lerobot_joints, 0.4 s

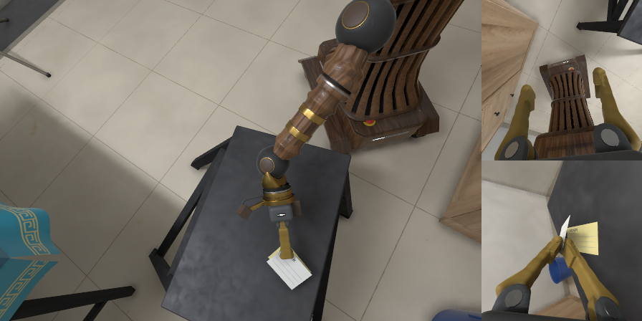R joints 74 12 -51 48 -20 48 -25, 645 -540 65, 86 -7 -50, -50 5 -87, 0. L joints 108 5 76 88 108 79 -100, 429 -47 285, 0 0 -100, 0 -100 0, 100. Torso joints 165. Camera 670 -558 698, -39 -6 -92, 18 97 -14
{"right_j1.pos": 73.8, "right_j2.pos": 11.7, "right_j3.pos": -50.6, "right_j4.pos": 48.5, "right_j5.pos": -19.9, "right_j6.pos": 47.6, "right_j7.pos": -25.1, "right_grip.pos": 0, "left_j1.pos": 107.8, "left_j2.pos": 4.6, "left_j3.pos": 76.0, "left_j4.pos": 88.0, "left_j5.pos": 107.6, "left_j6.pos": 78.6, "left_j7.pos": -100.4, "left_grip.pos": 100, "t1.pos": 165.0}

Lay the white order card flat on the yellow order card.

{"right_j1.pos": 72.4, "right_j2.pos": 12.3, "right_j3.pos": -50.2, "right_j4.pos": 46.1, "right_j5.pos": -19.3, "right_j6.pos": 46.4, "right_j7.pos": -25.3, "right_grip.pos": 0, "left_j1.pos": 107.8, "left_j2.pos": 4.6, "left_j3.pos": 76.0, "left_j4.pos": 88.0, "left_j5.pos": 107.6, "left_j6.pos": 78.6, "left_j7.pos": -100.4, "left_grip.pos": 100, "t1.pos": 165.0}
